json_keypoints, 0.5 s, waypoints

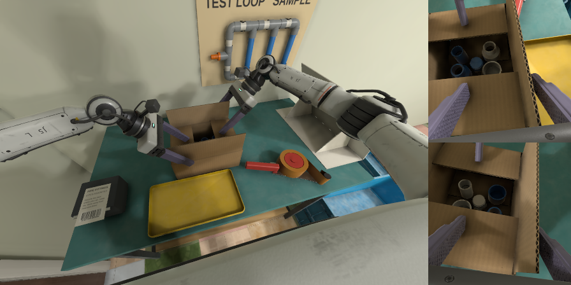R 580 -147 935, -1 64 -77, 100 2 0, 109. L 463 0 934, 1 -61 -79, -100 -2 0, 100. Base. Head -14 50. Camera 144 -19 1339, 62 -16 -77, -24 -97 0
{"right": {"points": [581.2, -223.5, 1027.1, 515.3, -148.2, 934.7, 643.9, -146.0, 934.4]}, "left": {"points": [461.4, 73.3, 1029.7, 402.8, -0.5, 934.1, 523.0, 1.5, 934.4]}, "base": [0.0, 0.0, 0.000], "head": [-0.245, 0.874]}

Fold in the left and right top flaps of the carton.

{"right": {"points": [612.2, -219.4, 1017.7, 547.5, -143.4, 925.2, 675.9, -142.2, 925.5]}, "left": {"points": [461.8, 70.8, 1020.4, 402.1, -3.0, 925.4, 522.4, -1.8, 925.1]}, "base": [-0.1, 0.0, 0.000]}
